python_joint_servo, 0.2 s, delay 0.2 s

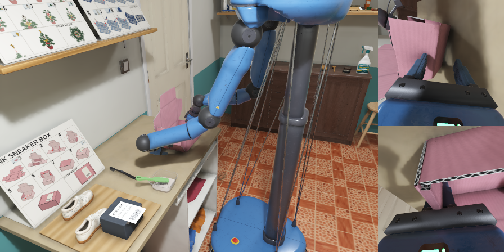R joints -20 -1 86 -8 -66 22, 485 -99 25, 36 0 -93, 1 100 0, 13. L joints 23 16 58 51 -100 -26, 474 198 77, -1 -84 -55, 0 55 -84, 64. Torso joints 795. Base. Camera -153 1226 807, 38 -80 -46, -91 -41 -3
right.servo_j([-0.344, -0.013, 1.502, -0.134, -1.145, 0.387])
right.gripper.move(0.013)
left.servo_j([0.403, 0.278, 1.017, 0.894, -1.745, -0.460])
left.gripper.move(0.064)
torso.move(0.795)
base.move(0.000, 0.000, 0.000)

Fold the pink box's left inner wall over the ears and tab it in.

right.servo_j([-0.348, -0.016, 1.490, -0.144, -1.120, 0.398])
right.gripper.move(0.004)
left.servo_j([0.403, 0.280, 1.013, 0.895, -1.744, -0.460])
left.gripper.move(0.065)
